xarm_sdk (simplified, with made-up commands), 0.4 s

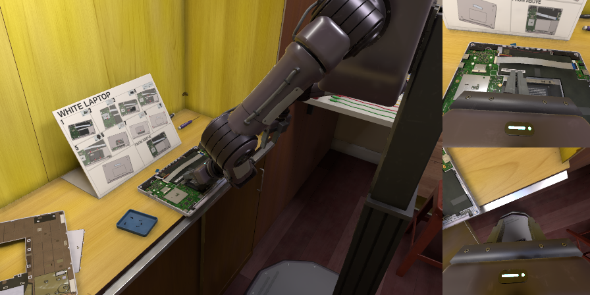R 324 -153 845, 16 -5 -99, -32 -95 0, 50. L 491 128 791, 81 -2 -58, -2 -100 0, 3. Base. Camera -65 881 1501, 42 -73 -54, -85 -52 5
right.set_servo_cartesian([323.6, -152.9, 844.7, -180.0, -9.9, -18.6])
right.set_gripper_position(390)
left.set_servo_cartesian([491.5, 127.8, 791.0, 179.8, -54.4, -1.1])
left.set_gripper_position(27)
base.move(0.0, 0.0, 0.0)

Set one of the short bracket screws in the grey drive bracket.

right.set_servo_cartesian([323.6, -152.8, 844.7, -180.0, -9.9, -18.6])
left.set_servo_cartesian([490.2, 112.1, 798.3, 179.7, -54.3, -5.8])
left.set_gripper_position(43)
base.move(0.1, 0.1, 0.0)
